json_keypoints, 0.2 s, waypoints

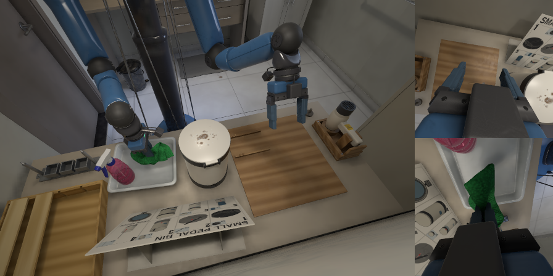R 509 4 940, 1 8 -100, -100 -1 -1, 10. L 562 474 1112, 57 6 -82, 11 -99 0, 80. Base. Camera 892 220 1560, -56 2 -83, 10 99 -5
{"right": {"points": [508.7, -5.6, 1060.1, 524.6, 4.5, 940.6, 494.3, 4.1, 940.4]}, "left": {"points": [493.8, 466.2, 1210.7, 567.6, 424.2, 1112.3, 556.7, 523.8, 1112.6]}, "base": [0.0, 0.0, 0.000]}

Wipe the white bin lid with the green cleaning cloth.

{"right": {"points": [528.6, -0.8, 1108.1, 541.2, 16.2, 989.3, 516.1, 16.0, 989.3]}, "left": {"points": [494.1, 465.9, 1210.5, 567.9, 423.9, 1112.0, 557.0, 523.5, 1112.3]}, "base": [0.0, 0.1, 0.000]}
